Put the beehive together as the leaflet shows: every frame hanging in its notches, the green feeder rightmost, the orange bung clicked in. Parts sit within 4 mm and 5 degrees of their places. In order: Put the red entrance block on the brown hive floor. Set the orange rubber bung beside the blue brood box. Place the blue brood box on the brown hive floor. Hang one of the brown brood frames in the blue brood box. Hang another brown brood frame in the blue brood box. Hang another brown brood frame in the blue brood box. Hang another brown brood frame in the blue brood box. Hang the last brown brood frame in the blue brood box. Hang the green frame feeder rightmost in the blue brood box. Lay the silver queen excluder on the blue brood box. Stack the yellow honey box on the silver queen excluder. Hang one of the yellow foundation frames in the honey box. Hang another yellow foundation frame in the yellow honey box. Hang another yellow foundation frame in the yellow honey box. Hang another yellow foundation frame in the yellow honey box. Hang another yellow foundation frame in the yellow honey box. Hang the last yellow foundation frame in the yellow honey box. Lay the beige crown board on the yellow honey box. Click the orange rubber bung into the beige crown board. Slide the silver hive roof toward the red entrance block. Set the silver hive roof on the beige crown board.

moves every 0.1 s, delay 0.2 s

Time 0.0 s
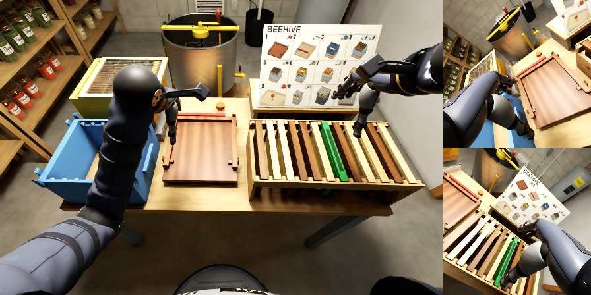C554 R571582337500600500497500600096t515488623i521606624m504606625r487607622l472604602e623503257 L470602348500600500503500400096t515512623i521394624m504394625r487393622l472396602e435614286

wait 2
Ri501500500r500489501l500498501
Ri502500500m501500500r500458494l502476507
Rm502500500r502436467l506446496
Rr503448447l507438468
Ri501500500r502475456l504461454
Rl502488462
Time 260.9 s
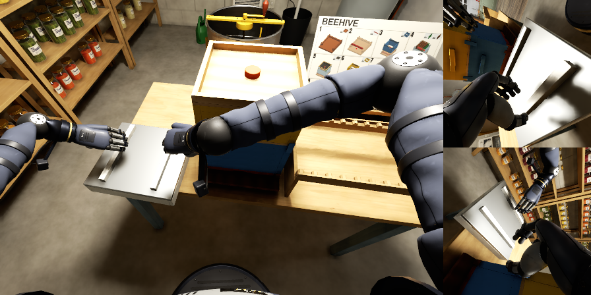C554 R474621338508588546401500517044t515517624i524577626m506576625r490540566l478539559e572550322 L406646362509587549402500518045t514483624i521423626m505423625r488424622l473421609e381591269

R468537523
R469534522
R473529520501500501500
R479522516e477523492 L500500500
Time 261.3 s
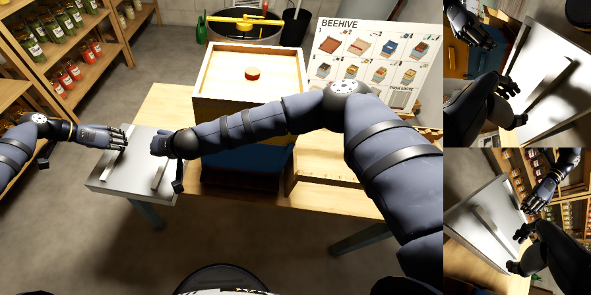C554 R459638348509587548402501517044t515517624i524577626m506576625r490540566l478539559e555563322 L406648363509587549402500518045t514483624i521423626m505423625r488424622l473421609e381591270

R486515511501501500500e485522492
R492509506e493519493
R497504503501500501500
hold
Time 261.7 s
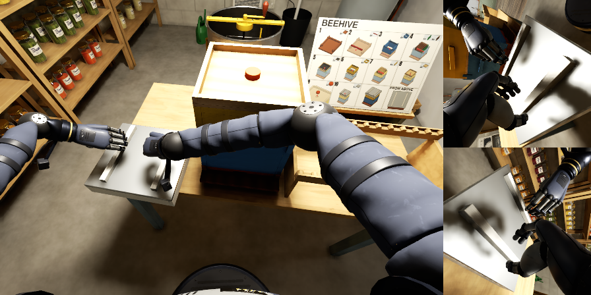C554 R451647354510587549402501518044t515517624i524577626m506576625r490540566l478539559e545573319 L406648363509587549402500518045t515483624i521423626m505423625r488424622l473421609e382591270

hold
hold
R500507500e500510496 L500508500
R500515500t500504500i500495500m500496500e500520492 L500516500501501500500t500495500i500505500m499504500r500505500l500503500
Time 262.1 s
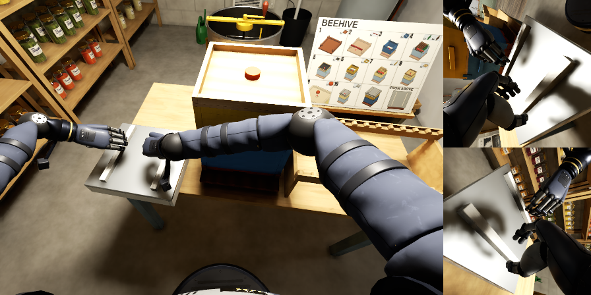C554 R451648354509587549402500518044t515517624i524577626m506576625r490540566l478539559e544576318 L406648363509587549402500518045t514483624i521423626m505423625r488424622l473421609e381591270

R501518500t500505500i500494500m500495500e500523491 L501518500t501494500i500506500m499505500l500504500
R501515500t500505500i500494500m500495500e501522491 L500515500i500506500m500505500r500506500
R501510500t500505500i500494500m500495500e501517492 L500510500t500496500i500506500m500505500r500506500l500504500
Rt500504500i500494500m500495500e501510495 L500504500t500497500i500506500m500505500r500506500l500504500
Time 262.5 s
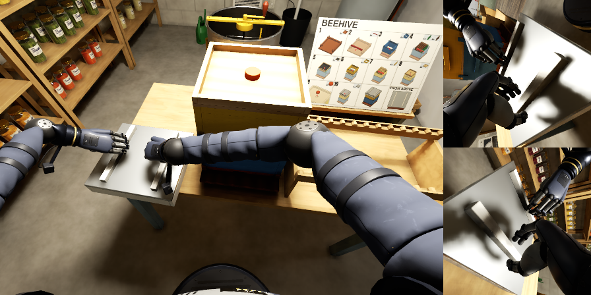C554 R451654354509587549402500518037t515521625i524572626m506572625r490540566l478539559e544583315 L406654363509586550402500518036t515479624i521428626m504427625r488428622l473424609e383593271

Rt500504500i500494500m500495500e502508496 Lt500497500i500506500m500505500r500506500l500504500
R500501500t500505500i500494500m500495500 Lt500497500i500506500m500505500r500506500l500505500
Rt500505500i500494500m500495500e500506497 Lt500496500i500506500m500505500r500506500l500505500
Rt500505500i500494500m500495500 Lt500496500i500501499m500505500r500506500l500505500
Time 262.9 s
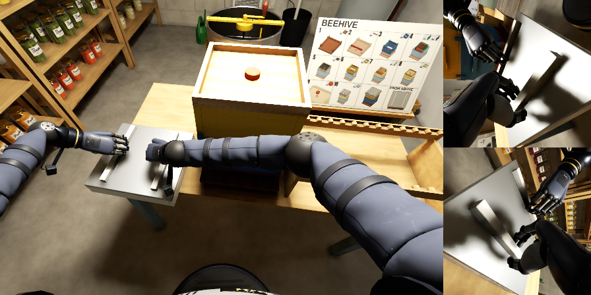C554 R451655354509587549402500518026t515525625i524565626m506566625r490540566l478539559e545588313 L406656363509586550402500519026t515475624i521434626m504433625r488435622l473429609e384594272

Rt500505500i500498500m500495500e501507496 L499501500t500496500m500501499r500506500l500505500
Rt500505500i500499499m500499500e501509495 Lt500496500i500500499m500500499r500506500l500506500
R502502501t501512496i499492497m500495497r500500499l500500499 Lt500496500r500506500l500506500
Rt502523491i498485495m499489494r500500497l500500497e501506497 Lt500496500i500499500r500506499l500506500
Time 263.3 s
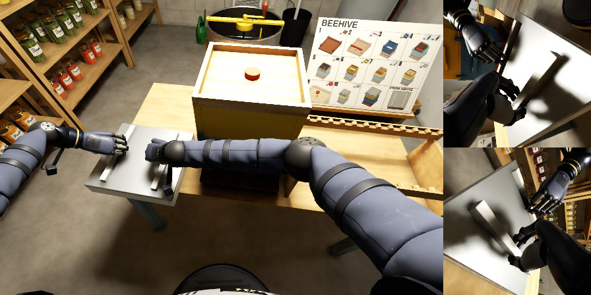C554 R450655354508587549402499518017t515530625i524562626m506562626r490540566l478539559e545591311 L406656363509586550402500519020t515471624i521435625m504435626r488442622l473435609e384594272

Rt504532485i497480492m499483491l501500497 Lt500496500i501500500l500506500
Rm499484493r500500497 Lt500496500l500506500
R501501500500500499500i497481493r500500497l501501498 Lt501490497i500507499m500504499r500492500l500496500
Rl500500498 Lt502478491i499513496m501507497
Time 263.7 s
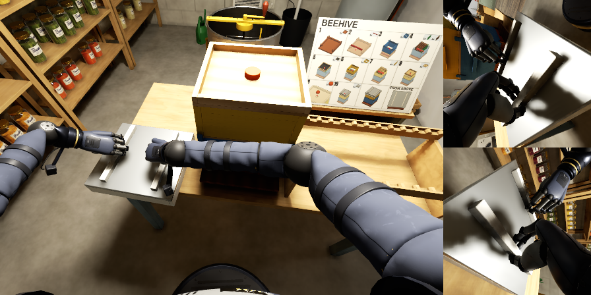C554 R450655355508587549402499518014t515532624i524561626m507561625r490540563l479539557e546593310 L406656363509586550402500518018t515467625i521434625m504434625r488449621l472443610e384594272

Rr500500497l500500498 Lt503469485i499519493m501510496
Rr500500497l500500498
Li499519493m500511496l500501500
Rr500501498l500501498 Lr500501500
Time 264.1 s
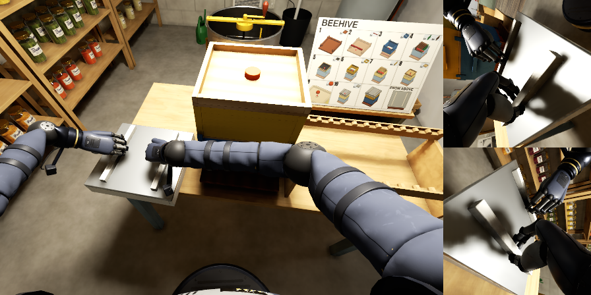C554 R450655354509587549402500518014t516532624i524561626m507561625r491540560l479540554e546593310 L406656363509586550402500518014t515464624i521435625m504435625r488441621l473438610e384594272

hold
Lt503478491i500515495m500509497
Rr499501499l500501499 Lt503480492i500514496
hold
Li500513496m501508497
R501499500r500501499 L500498500
R501496500 L500494499
R501490501 L500489499500499500500t502479492
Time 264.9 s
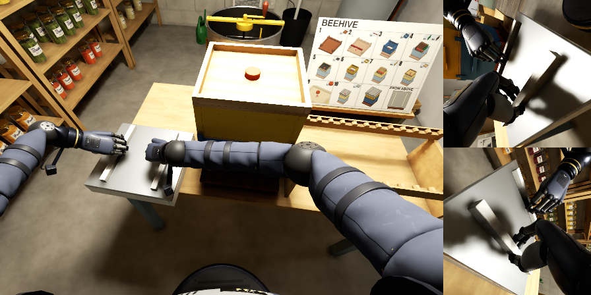C554 R450655354509587549402500518014t516532624i524561626m507561625r490541557l478542551e546593310 L406656363509586550402500519014t515465624i521436625m504435625r488442621l473439610e384594272

R501482501500499500500 L500481499500498500500t502476490i499515495m500509497
R501476500500498500500 L500475498t502473488i499517494m500510496
R501469500501498500500 L500468497501498500500t503470486i499519493m500511496
R501464500501498500500 L500464498501497500500
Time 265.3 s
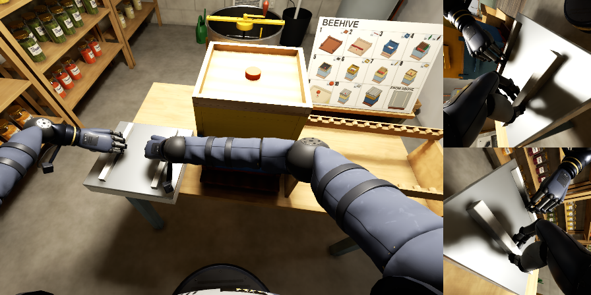C554 R451651355508587549401500517014t516532624i524561626m507561625r490542556l478542551e547591311 L406651362509587549401500517014t516465624i522436625m504435625r488442621l473439610e383593270

R501460500500498500500 L500459498i498519493
R501456500 L500455498500499500500
R500452499 L500450499e489480499
R500449499 L500448499e490479501
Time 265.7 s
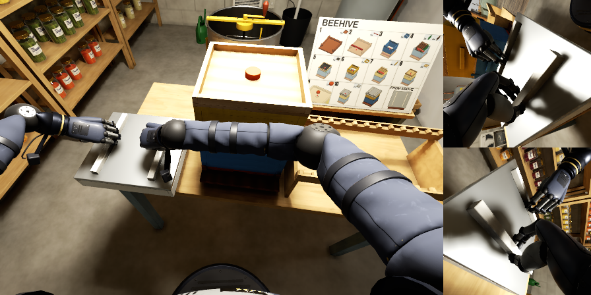C554 R451636355506587550401500514014t516532624i524561626m507561625r490542556l478542551e550584315 L406636361507587550401500515014t516464624i521436625m504435625r488442621l473439610e378588267

R501448499 L500447499e492481502
R501448499 L501447499e494483504
R501448498 L501447499e495482505
R501448499 L501447499
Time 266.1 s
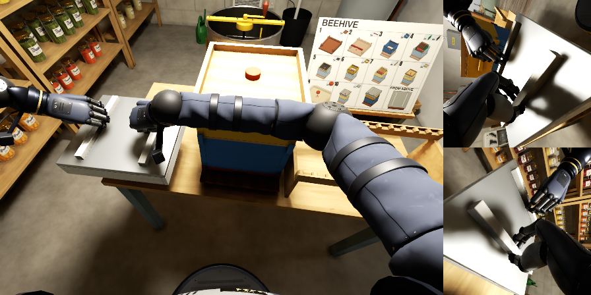C554 R451614355506587550401500513014t516532624i524561626m507561625r490542556l478542551e551574319 L406614361507587550401500514014t516464624i521435625m504435625r488442621l473439610e374579266

R500448499e498470505 L500447499
R500448498e498470504 L500448499
R501448498e497471503 L501448499
R501449499e494470502 L501448499
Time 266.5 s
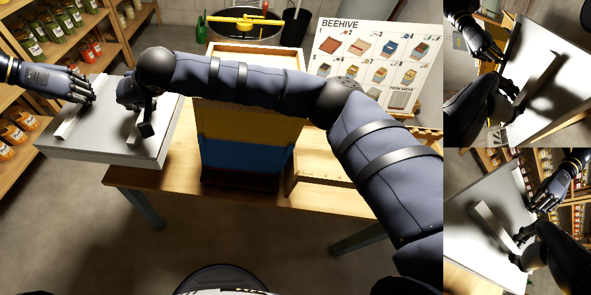C554 R451593355506587550401500513014t516532624i524561626m507561625r490542556l478542551e551562322 L406593361507587550401500514014t516464624i521435625m504435625r488442621l473439610e372572269

R501448499e494470501 L501447499t502471487
R502448498 L502448499
R505452499 L505453499
R511459501 L511459500
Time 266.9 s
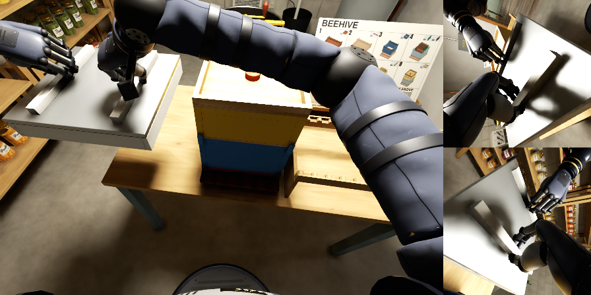C554 R451571355506587549401500513014t516532624i524561626m507561625r490542556l478542551e549550322 L406571361507587550401500514014t516464624i521436625m504435625r488442621l473439610e374566275

R521468503 L520468502
R530478505 L530478505500500500500
R540489507 L540488506
R546495507e540501499 L546494507
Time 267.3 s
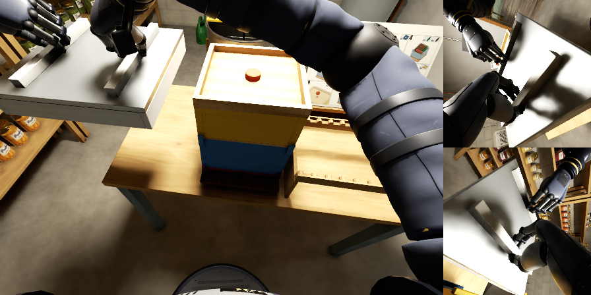C554 R457556357507587550401500513014t516532624i524561626m507561625r490542556l478542551e551541322 L412556363507587550401500514014t515464624i521435625m504435626r488442621l473439610e377559283

R548498508 L548497507
R548498508 L548498507e515500517
R547498507 L547498507
R547498507 L547497507
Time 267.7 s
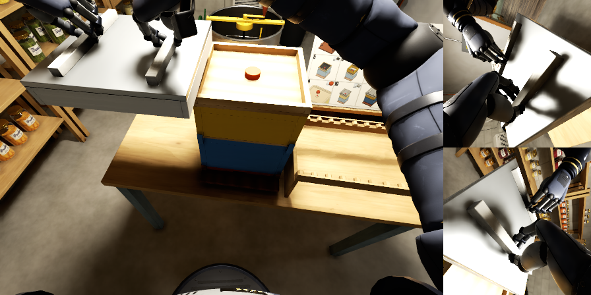C554 R476553360506587550401499513014t516532624i524561626m507561625r490542556l478542551e567541322 L431553366507587549401500514014t515464624i521436625m504435625r488442621l473439610e383558291

R547498508 L547497507
R547498508 L547498507
R547498508 L547498507
R547498507 L547498507
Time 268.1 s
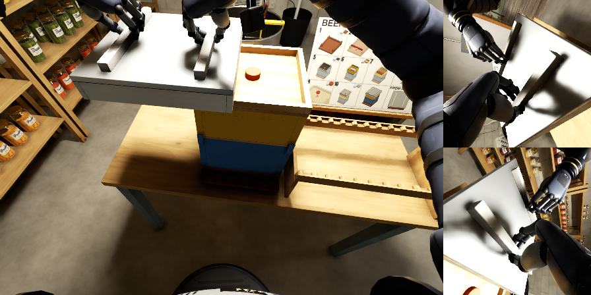C554 R497554364506587550401499513014t516532624i524561626m507561625r490542556l478542551e583545318 L452553370507587549401500514014t515464624i521435625m504435626r488442621l473439610e392558299

R547498507 L547497507
R547497507 L547497507
R546498507e527502483 L546497507e528492515
R545499507e525501483 L544499506e527492513
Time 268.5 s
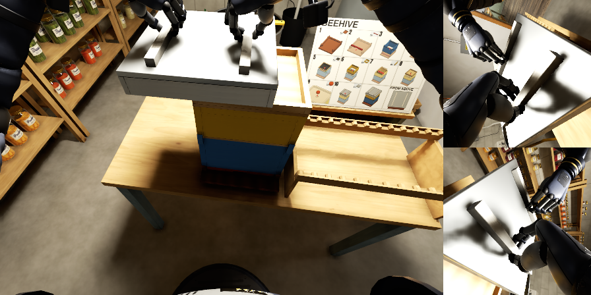C554 R517553368506587550401499513014t516532624i524561626m507561625r490542556l478542551e598549312 L472553374507587549401500514014t515464624i521436625m504435626r488442621l473439610e403557308

R540500506e522503483 L540499505m501512495e526494511
R535501505500501499500 L535501504
R526503504 L526502503
R518503502 L518503502
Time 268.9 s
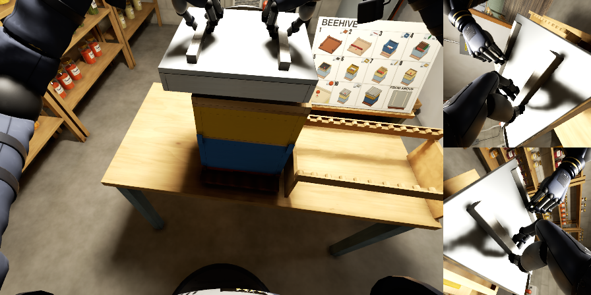C554 R536554372506587550401499513014t516532624i524561626m507561625r490542556l478542551e608550305 L491554378507587549401500514014t515464624i521436625m504435625r488442621l473439610e416553314

R511502501 L511502501
R506500500 L506501499
R503499498 L503499498
hold
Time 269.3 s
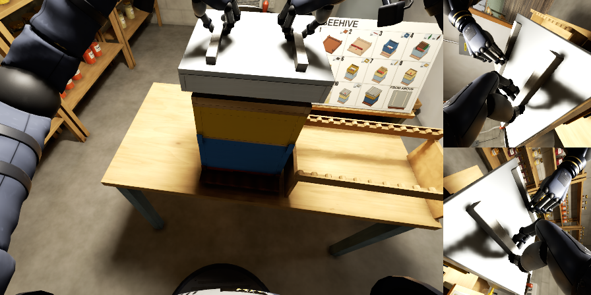C554 R544556374507587549401500514014t516532624i524561626m507561625r490542556l478542551e613552301 L499556379507587550401500514014t516464624i521436625m504435625r488442621l473439610e422553316

hold
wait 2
L499498498
R499497497 L499497497
L499497497
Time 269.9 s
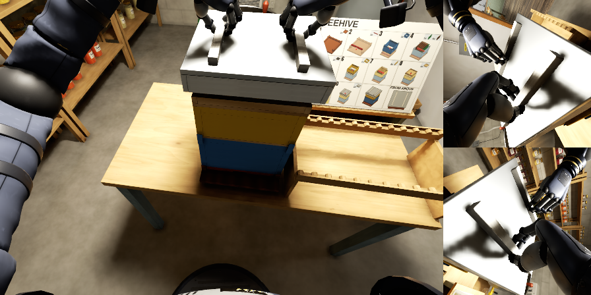C554 R544556373507587549401500514014t516532624i524561626m507561625r490542556l478542551e613552300 L499556379507586550401500514014t516464624i521436625m504435625r488442621l473439610e423553316

hold
hold
hold
R500499498 L499500498
R499501498 L499502498
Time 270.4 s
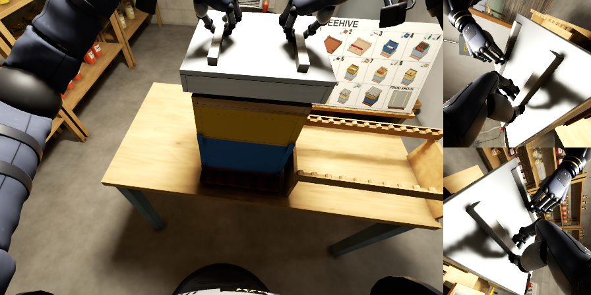C554 R544556373507587549401500514014t516532624i524561626m507561625r490542556l478542551e613552300 L499556379507586550401500514014t516464624i521436625m504435625r488442621l473439610e423554316

R498504497 L498504498500501499500
R498506497500501499500 L498506498
R499508498 L499508499
R499509498 L499510499
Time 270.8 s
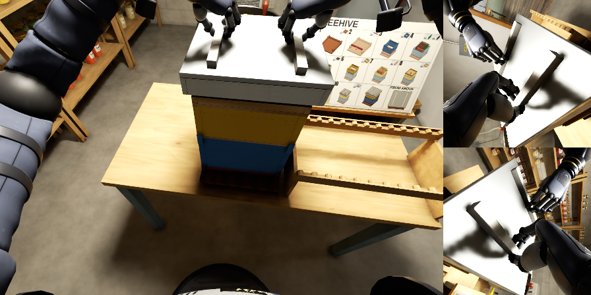C554 R544558373507587549401500514014t516532624i524561626m507561625r490542556l478542551e613553300 L499558379508587549401501515014t516464624i521435625m504435625r488442621l473439610e422555316

R500511498 L500511498
R500512498 L500512498
R500513498 L500513498
R499514498 L499513498t502472488
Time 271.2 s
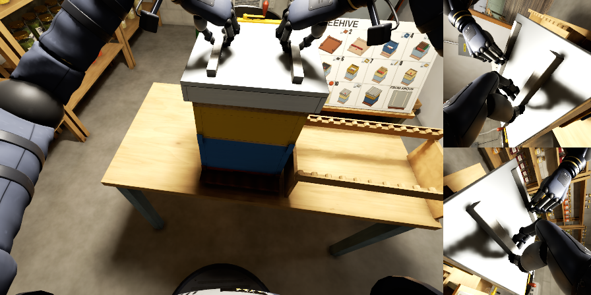C554 R544563373508587549401501515014t516532624i524561626m507561625r490542556l478542551e614555299 L499564379508587549401501515014t516464624i521436625m504435625r488442621l473439610e421558315

R499514498 L499514498
R500514498 L500514498
R500511498 L500511498
R500507498 L500507498
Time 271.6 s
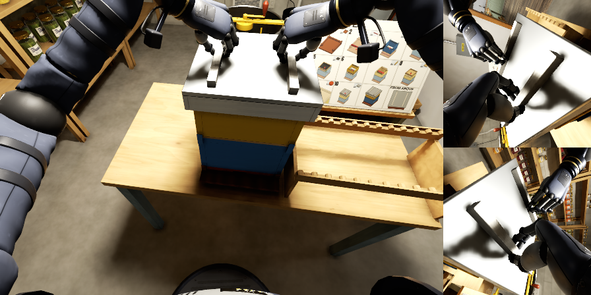C554 R543570373508587549401501515014t516532624i524561626m507561625r490542556l478542551e615558298 L499571379508586550401501515014t516464624i521436625m504435625r488442621l473439610e420563314

hold
R500501498
R500501499 L500501499
hold
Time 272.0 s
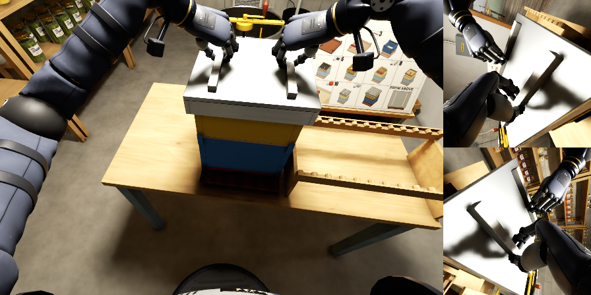C554 R544573373508587550401500515014t516532624i524561626m507561625r490542556l478542551e616560297 L499573379508586550401501515014t515464624i520436625m504435625r488442621l473439610e420565314

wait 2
R500502500t502524491i497486495m499488495r500501499 L500502500t502478491i500515495m500509496
R500501500499500500500t500508498i499495499m500496499r500501500 Lt501492498i500505499m500503499
Rt500499500i500501500m500501500r500499500 L500501499501501500500t500501500i500499500m500499500r500499500l500499500
R500499500t500498500i500502500m500502500r500499500 L500499500500501500500t500502500i500498500m500498500r500497500l500497500
R500497500t500497500i500504500m500503500 L500497500499500500500t500503500i500497500m500497500r500496500l500496500
R501491499501500500500t500497500i500504500m500504500 L500491499t500504500i500496500m500496500r500495500l500495500
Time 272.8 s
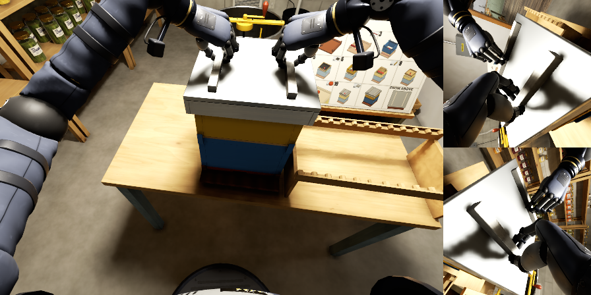C554 R544573373508587549401500515016t515530624i524561626m507562625r490542556l478542551e616560298 L499573379509586550401501516016t515466624i521435626m504435626r488442621l473439610e420565314

R501484497t500489500i500512500m500511500r500499502l500499501 L498484497t500515500i500489500m500489500r500487500l500489500
R502481491t500489500i500512499m500512500r500499506l501498505 L495480492i500491500m500491500r500489500l500489500
R504480485r500499505l500499504 L491479487i500495500m500495500r500489500l500489500
R507480477l500499503e512488489 L487480480r500494500e483491495
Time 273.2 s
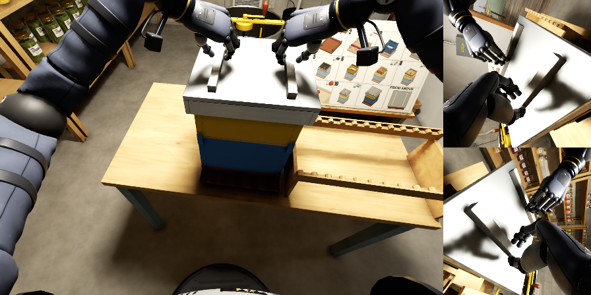C554 R544570372508587549401500515027t515526624i524567626m507567625r490541557l478541551e616558298 L498570379509586549401501516028t515472624i521429626m504429626r487435621l473433610e420563314

R510480469i500501500m499501500r500500502l500500502 L483481473
R512484461r500500502 L478484465
R514488456l500500502 L475488460
R514490455r500500502l500500502 L475490460
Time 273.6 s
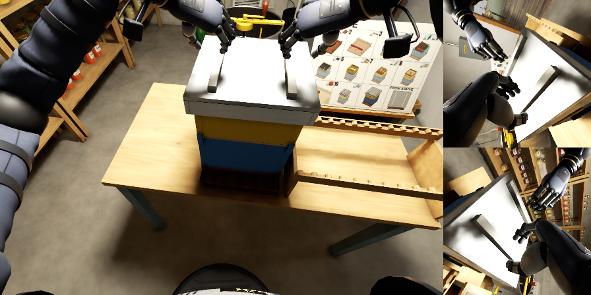C554 R547561363508586550401500515044t515517624i524576625m507576625r490540562l478540556e620554293 L493562370509586550401501516043t515482624i521424626m504424626r487424621l473422610e413560312

R514491457r500500502 L476491463
R512493464r500500502 L480493468
R509494471r500500502l501500501 L484494474
R506496480 L489496482
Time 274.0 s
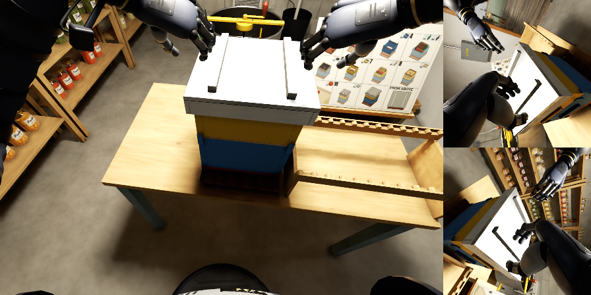C554 R553556344508586550401500515045t515517624i524576625m506576625r490540564l478540558e630552280 L482557354509586550401501515043t515482624i521424626m504424626r487423621l473422610e400561305

R504498488 L493497489
R503499495l500499500 L496499495
hold
R500500500
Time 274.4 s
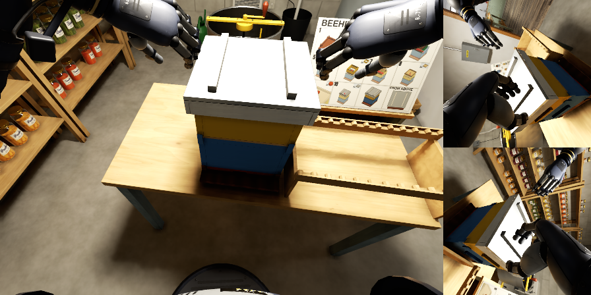C554 R556555334508586550401500515045t515517624i524576625m506576625r490540566l479540559e633551272 L477555345509586550401501515043t515482624i521424626m504424626r487423621l473422610e394561301

hold
hold
hold
R500500501 L500500501
R501500501
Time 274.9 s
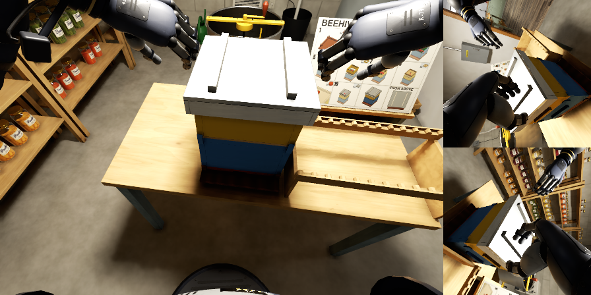C554 R556554334508587549401500515045t515517624i524576625m506576625r490540566l479539559e633550272 L477555344509586550401501516043t515482624i521424626m504424626r487423621l473422610e394561301

L501500501
hold
R500500500 L500500500
hold
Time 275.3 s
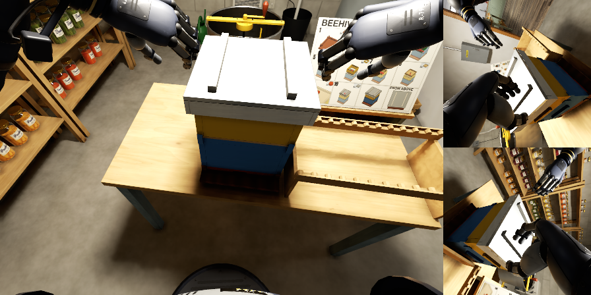C554 R556555334508587549401500515045t515517624i524576625m506576625r490540566l479539559e633551271 L477555345509586550401501516043t515482624i521424626m504424626r487423621l473422610e394561301

hold
hold
hold
hold
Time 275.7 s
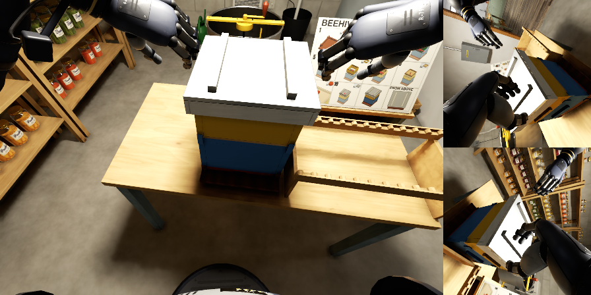C554 R556555334508587549401501515045t515517624i524576625m506576625r490540566l479539559e633551272 L477555345509586550401501516043t515482624i521424626m504424626r487423621l473422610e394561301

hold
hold
hold
hold
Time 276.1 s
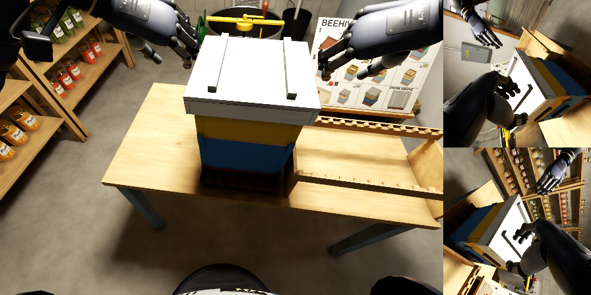C554 R556555334508587549401500515045t515517624i524576625m506576625r490540566l479539559e633551272 L477555345509586550401501516043t515482624i521424626m504424626r487423621l473422610e394561301

done
